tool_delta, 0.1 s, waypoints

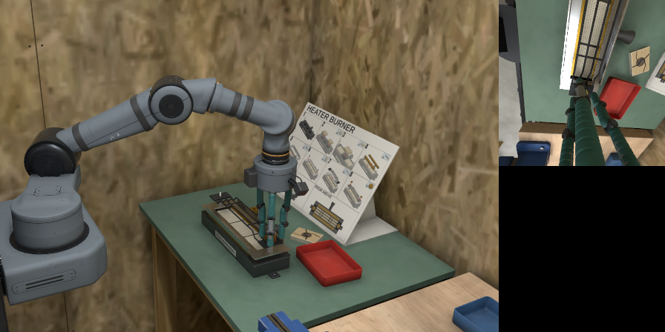R 77 725 1239, 0 100 1, 12 -1 99, 38. Base. Camera 826, 1 40 92, 100 -3 0

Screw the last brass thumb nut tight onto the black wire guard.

R500501485501500499500 B500500500
